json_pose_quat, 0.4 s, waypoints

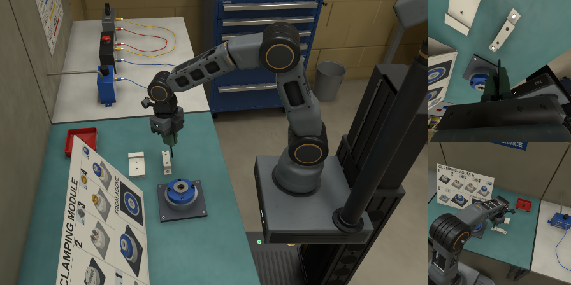R 467 -58 132, -7 9 -99, -59 -81 -3, 5. Base. Camera 390 777 903, -5 -73 -68, -100 3 4
{"arm": {"position": [0.467, -0.058, 0.132], "rotation": [0.029, -0.950, 0.306, 0.049], "gripper": 0.005}, "base": [0.000, 0.000, 0.000]}

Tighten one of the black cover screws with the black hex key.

{"arm": {"position": [0.413, 0.041, 0.148], "rotation": [0.010, -0.997, 0.070, 0.011], "gripper": 0.000}}
